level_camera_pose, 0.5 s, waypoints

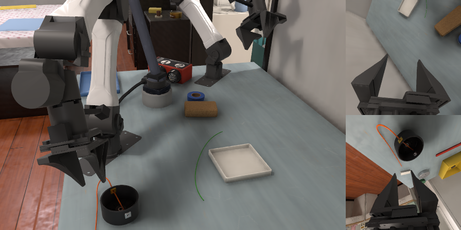R -146 392 459, 21 88 -42, 97 -23 0, 37. L 251 279 961, 12 69 -72, -54 65 54, 75. Camera 489, 0 49 87, 100 -1 0
R464598365521588458597477500037 L563570490512569428446565554075

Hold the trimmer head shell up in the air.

R466600364525594476586490550037 L558566484510573433481568571075
